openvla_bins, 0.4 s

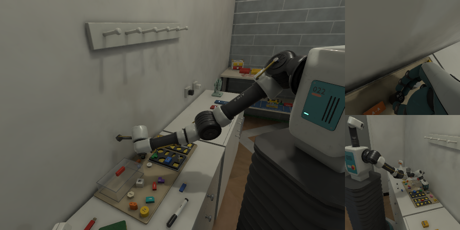R -166 217 983, 3 89 45, -7 -44 89, 18, tips 15 29 124, 24 62 125, 6 62 125, -10 40 66, -22 39 59. Base. Camera 1487, -3 -89 -45

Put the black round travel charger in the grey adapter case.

134 103 115 128 123 125 6 128 132 127 128 126 128 128 125 127 128 128 126 128 128 127 128 128 128
